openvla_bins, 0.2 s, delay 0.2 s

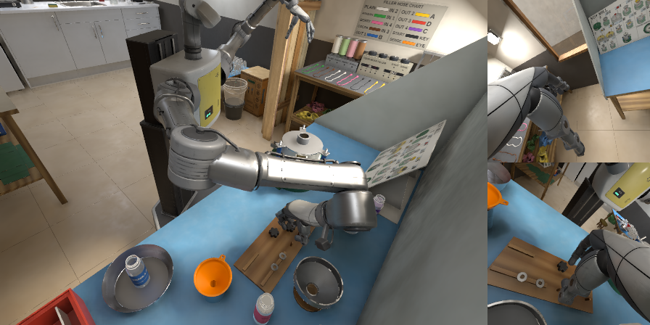R 135 205 661, -6 75 65, -65 -53 55, 17, tips 16 27 122, 17 74 124, 7 47 80, -11 43 71. L 290 -662 1221, -7 76 65, -95 -25 19, 104, tips 9 10 133, 25 -112 135, 7 -113 135, -11 -113 131. Base. Camera 1464, 7 -76 -65

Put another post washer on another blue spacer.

126 138 132 128 125 126 41 128 128 128 128 128 128 128 128 128 128 128 128 128 128 128 128 128 128 255 128 128 128 128 128 128 128 128 128 128 128 128 128 128 128
